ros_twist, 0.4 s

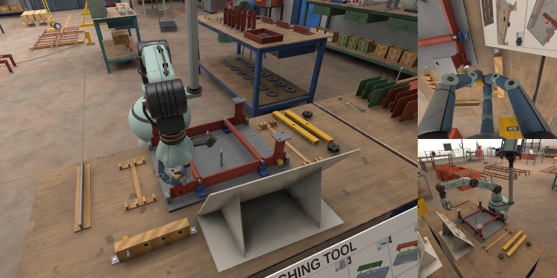R 638 -70 204, -8 4 -100, 78 -61 -8, 9, tips 0 -19 146, 1 1 144, -15 9 146. Base. Camera 1114 -156 676, -76 28 -58, 37 93 -4

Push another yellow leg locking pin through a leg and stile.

twist: {linear: {x: -0.013, y: 0.027, z: -0.063}, angular: {x: -0.18, y: 0.11, z: -0.81}}
gripper: {position: 0.000}
thumb: {thumb_x: 0.000, thumb_y: 0.000, thumb_z: 0.000}
index: {index_x: 0.000, index_y: 0.000, index_z: 0.000}
middle: {middle_x: 0.000, middle_y: 0.000, middle_z: 0.000}
cmd_vel: {linear: {x: 0.000, y: 0.000}, angular: {z: 0.000}}
